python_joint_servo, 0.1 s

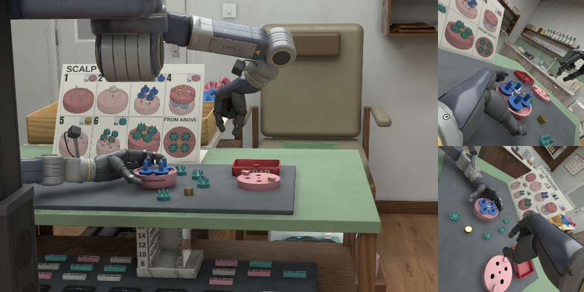R joints -5 96 103 77 -63 -104 -125, 526 -331 158, 8 9 -99, 57 82 12, 13, tips 15 27 124, 16 67 125, 7 43 74, -10 40 66, -21 39 60. L joints 8 27 -45 60 116 -30 -28, 538 -138 52, -12 -96 -26, -97 17 -18, 96, tips 15 21 118, 21 -115 119, 4 -115 120, -12 -116 116, -28 -111 97. Torso joints 618. Base. Camera -1136 -505 485, 97 12 -22, 12 -99 -1
right.servo_j([-0.082, 1.671, 1.795, 1.338, -1.096, -1.820, -2.179])
right.gripper.move(0.013)
right.move_thumb(0.015, 0.027, 0.124)
right.move_index(0.016, 0.067, 0.125)
right.move_middle(0.007, 0.043, 0.074)
right.move_ring(-0.010, 0.040, 0.066)
right.move_little(-0.021, 0.039, 0.060)
left.servo_j([0.141, 0.468, -0.793, 1.047, 2.016, -0.521, -0.491])
left.gripper.move(0.096)
left.move_thumb(0.015, 0.021, 0.118)
left.move_index(0.021, -0.115, 0.119)
left.move_middle(0.004, -0.115, 0.120)
left.move_ring(-0.012, -0.116, 0.116)
left.move_little(-0.028, -0.111, 0.097)
torso.move(0.618)
base.move(0.000, 0.000, 0.000)

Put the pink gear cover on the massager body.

right.servo_j([0.074, 1.608, 1.822, 1.204, -1.061, -1.811, -2.194])
right.gripper.move(0.012)
right.move_thumb(0.015, 0.028, 0.124)
right.move_index(0.015, 0.066, 0.125)
right.move_ring(-0.010, 0.040, 0.065)
left.servo_j([0.140, 0.468, -0.792, 1.045, 2.018, -0.522, -0.493])
left.move_middle(0.004, -0.115, 0.121)
left.move_little(-0.028, -0.112, 0.096)
